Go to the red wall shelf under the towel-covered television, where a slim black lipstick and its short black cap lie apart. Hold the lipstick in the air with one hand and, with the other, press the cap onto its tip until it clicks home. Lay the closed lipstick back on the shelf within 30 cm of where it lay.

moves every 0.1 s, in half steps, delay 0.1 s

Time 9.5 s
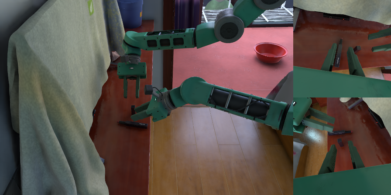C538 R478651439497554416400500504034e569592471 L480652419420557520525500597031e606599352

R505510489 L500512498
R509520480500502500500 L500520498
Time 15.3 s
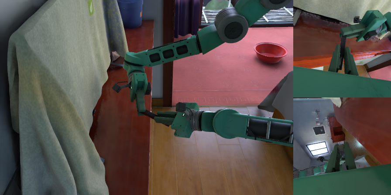C538 R489645410513529405479594526014e569590466 L498647412416529546543485589013e628597338

hold
hold
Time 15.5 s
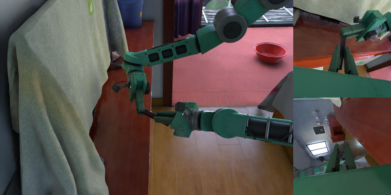C538 R489645410513529405479594526014e568590466 L498647413416529546543484589013e628597338

hold
R498500500500500500520
hold
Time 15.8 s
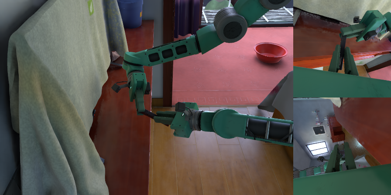C538 R489645410513529405479594526014e568590466 L498647413416529546543484589013e628597338

L500498500
hold
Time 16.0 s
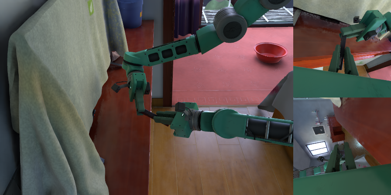C538 R489645410513529405479594526016e568589466 L498647413416529546543484589013e628597338

hold
hold
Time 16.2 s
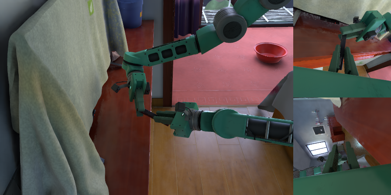C538 R489645410513529405479594526031e568589466 L498647413416529546543484589013e628597338

hold
hold
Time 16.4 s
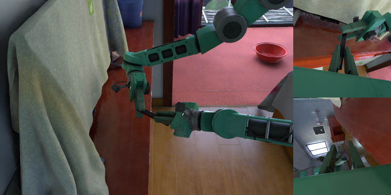C538 R489645410513529405479594526034e568589466 L498647413416529546543484589013e628597338

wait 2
R499496512
R497490526 L498500500
R496480548 L493502504
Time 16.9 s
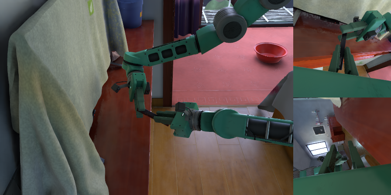C538 R489644411513529405479594526034e568589467 L498647412416529546543484589013e628597338

R498472565 L483504510497498497500
R505464578504500501500 L464510522488494489500
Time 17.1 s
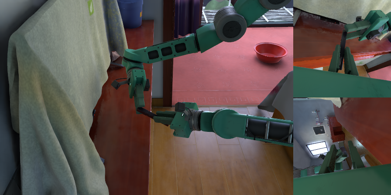C538 R489642416512529405480594526034e568589468 L497647413416529546543484589013e627598339

R513460580510500501500 L444516533480488482500
R521464569514500502500 L431524544475486477500
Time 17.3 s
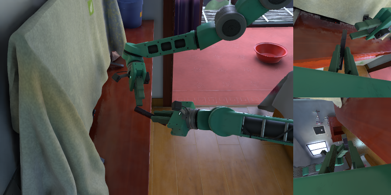C538 R489638424512531406479594528034e571588469 L493649415416534542540487591013e621599342

R523472553518500503500 L429532544473484475500
R526482537518498503500 L439538538477486478500
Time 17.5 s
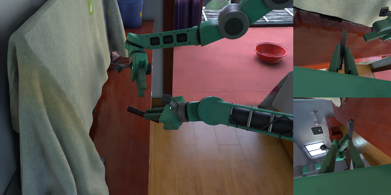C538 R492635431511536407479592533034e575588470 L486651420417544534534492594013e611599348

R524488527516498500500 L449542528480490480500
R520492518514498502500 L466542520488494489500
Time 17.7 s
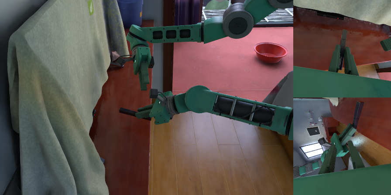C538 R494633435511542410478589539034e578587469 L480655424419553527529497596013e603599354

R516496510512500501500 L476536514
R509498504508500500500 L490530508
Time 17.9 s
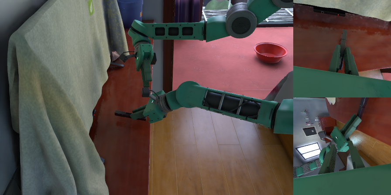C538 R496632436511547412477587544034e580587469 L476659426421556523528500596013e599598357

R506500501 L495518503
R502500500502498500500 L498508501
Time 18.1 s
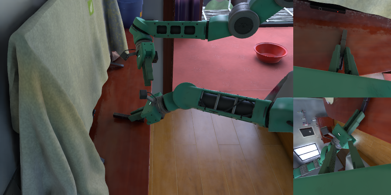C538 R497632437511549414478586546034e581587469 L475662426421556523528500596013e598598358

hold
hold
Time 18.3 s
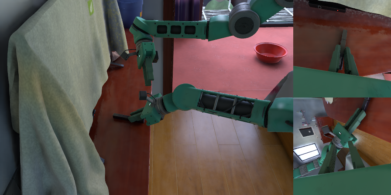C538 R497632437511550414477586546034e581587469 L475662427421556523528499596013e598598358

hold
L502504500500500500518
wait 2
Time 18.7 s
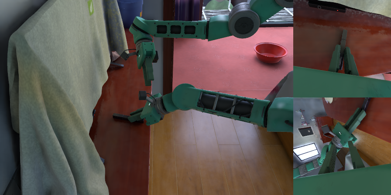C538 R497632437511550414477586546034e581587469 L475662427421556523528500596013e597598358

R500500500
L500500500
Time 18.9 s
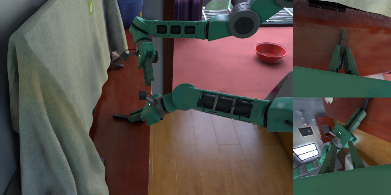C538 R497632437511550414477586546034e581587469 L475663427421557523528500596019e597598358

hold
hold
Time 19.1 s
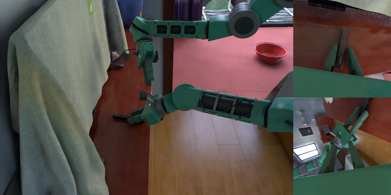C538 R497632437511550414477586546034e581587469 L475663427421556523528500596031e597598358

hold
L502492499
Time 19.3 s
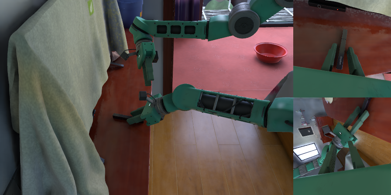C538 R497632437511550414477586546034e580587469 L475663427421556523528500596031e597598358

L507480498
L517462496
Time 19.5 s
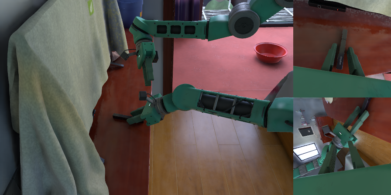C538 R497632437511550414477586546034e580587469 L475662426421556523528500596031e598598357

L531444491
L545430487
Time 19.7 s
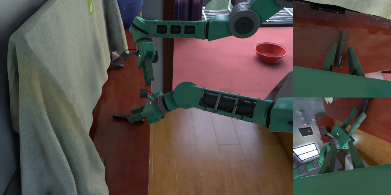C538 R497632437511550414477586546034e580587469 L477657426421556523528499596031e602598355

L556424483
L556430483
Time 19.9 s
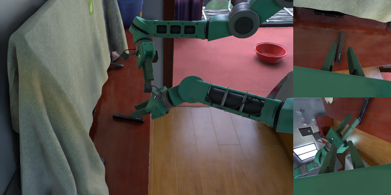C538 R497632437512550414477586546034e580587469 L482650424421556523528499596031e607598351

L547446485
L531466491
